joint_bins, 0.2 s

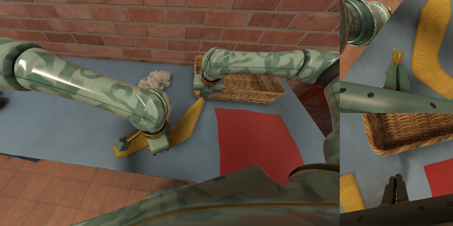R joints 95 56 -94 119 98 -101 120, 494 -271 105, 27 -13 -95, -40 -91 1, 4. L joints 114 5 -109 122 117 -80 53, 308 -14 106, -1 0 -100, 99 11 -1, 4. Torso joints 275. Base. Head -15 55. Camera 162 -19 499, 55 -15 -82, -26 -97 0

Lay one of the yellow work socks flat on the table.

141 113 128 130 145 115 143 7 140 143 135 151 136 126 138 5 127 128 128 128 128 128
